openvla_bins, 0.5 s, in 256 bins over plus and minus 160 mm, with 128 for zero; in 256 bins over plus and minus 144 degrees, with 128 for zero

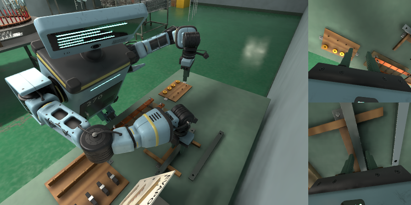R 108 210 753, 2 76 65, 78 39 -48, 35. L 180 -144 922, 2 76 65, -40 60 -70, 40. Base. Camera 674, -2 -76 -65

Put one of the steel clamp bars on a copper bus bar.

128 131 130 128 128 128 20 128 128 128 128 128 128 93 128 128 128
